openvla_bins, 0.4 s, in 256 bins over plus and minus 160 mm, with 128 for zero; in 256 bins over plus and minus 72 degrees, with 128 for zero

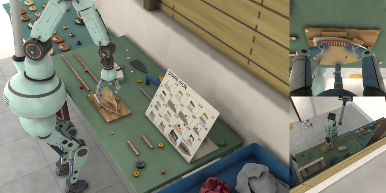R -190 -33 1888, 0 80 61, 5 61 -79, 68, tips 0 -36 146, 24 21 147, -50 30 148. Base. Camera 1246, 0 -78 -63

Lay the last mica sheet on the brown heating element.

128 147 144 128 128 128 95 128 128 128 128 128 128 128 128 128 128 128 128
